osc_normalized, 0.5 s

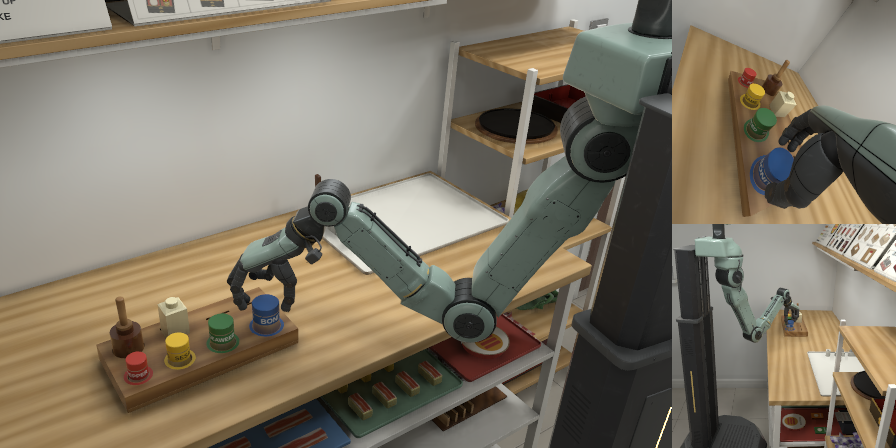R 379 482 104, 1 1 -100, 53 85 1, 65, tips 19 14 148, 31 98 150, 8 98 150, -13 48 79. Base. Camera -670 796 928, 79 -35 -51, -40 -92 2

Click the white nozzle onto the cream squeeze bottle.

[0.085, -0.095, 0.162, 0.001, 0.000, -0.068, -0.14, 0.000, 0.000, 0.000, 0.000, 0.000, 0.000, 0.000, 0.000, 0.000, 0.000, 0.000, 0.000, 0.000, 0.000, 0.000]
